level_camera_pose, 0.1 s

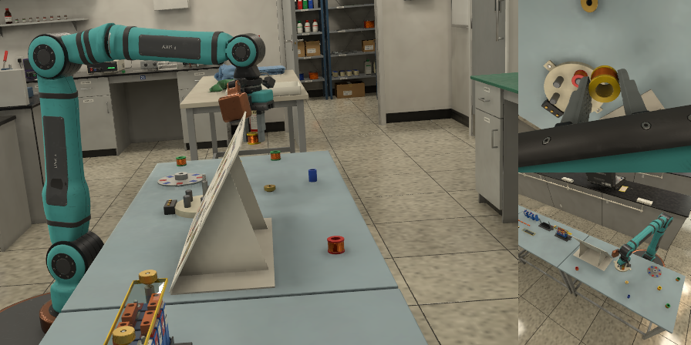R -38 317 1739, 1 100 0, 90 -1 -43, 34. Base. Camera 488, -2 23 97, 100 8 0
R490579685501600500590499457034 B500500500

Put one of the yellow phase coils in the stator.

R475578677500600499590500456024
